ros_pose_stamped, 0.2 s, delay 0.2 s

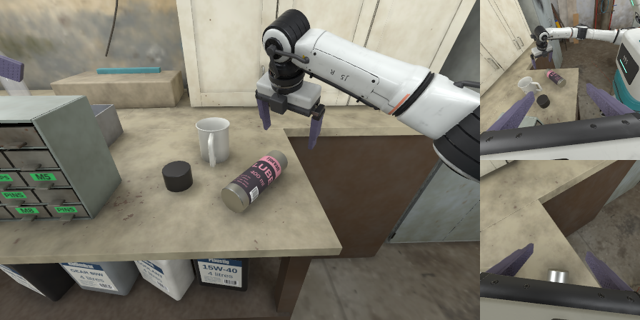R 649 -149 99, 41 -23 -88, -65 -75 -11, 128. L 375 264 291, 28 -81 -51, -96 -27 -9, 128. Camera 159 -3 339, 83 -2 -55, -3 -100 0
right_pose: {position: {x: 0.6492, y: -0.1493, z: 0.0988}, orientation: {x: 0.904, y: -0.351, z: 0.240, w: 0.035}}
right_gripper: {position: 0.1280}
left_pose: {position: {x: 0.3750, y: 0.2635, z: 0.2909}, orientation: {x: 0.681, y: -0.540, z: 0.417, w: 0.266}}
left_gripper: {position: 0.1280}

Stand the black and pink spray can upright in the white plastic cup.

right_pose: {position: {x: 0.6258, y: -0.1318, z: 0.0945}, orientation: {x: 0.913, y: -0.347, z: 0.214, w: 0.023}}
right_gripper: {position: 0.1120}
